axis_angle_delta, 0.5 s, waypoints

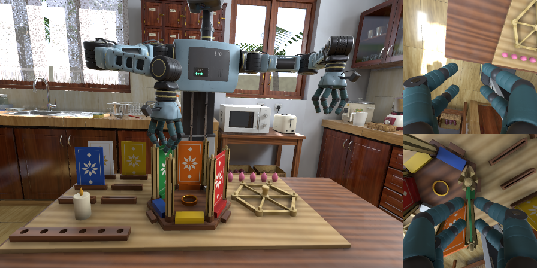R 468 -220 187, -1 0 -100, -67 -75 1, 13, tips 19 -15 130, 19 14 131, -19 15 131, -19 -13 131. L 445 372 303, 0 0 -100, 0 -100 0, 32, tips 19 24 131, 19 -24 131, -19 -24 131, -19 24 131. Base. Camera 1060 -259 347, -95 24 -20, 23 97 4

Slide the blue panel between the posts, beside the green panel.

right position: -2.5 -5.4 5.4; rotation: -0.02 -0.03 -1.00 13.4; gripper: 1.9; thumb: 0.0 -0.3 0.0; index: 0.0 0.4 0.0; middle: 0.0 0.2 0.0; ring: 0.0 -0.4 0.0
left position: 0.0 0.1 0.0; gripper: 3.2; thumb: 0.0 0.0 0.0; index: 0.0 -0.1 0.0; middle: 0.0 -0.1 0.0; ring: 0.0 0.0 0.0
base: 0.0 0.0 0.0
